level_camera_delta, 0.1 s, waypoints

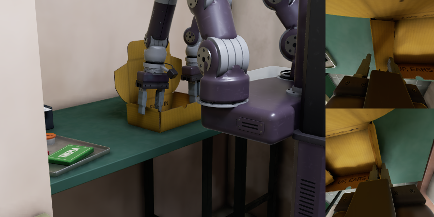R 110 382 1564, 1 100 0, 69 0 72, 12. L -47 377 1409, -11 99 -7, 85 13 51, 50. Base. Camera 443, 0 26 97, 100 1 0

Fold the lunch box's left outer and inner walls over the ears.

R501500502500500500497 L496498502494524509506 B500500499
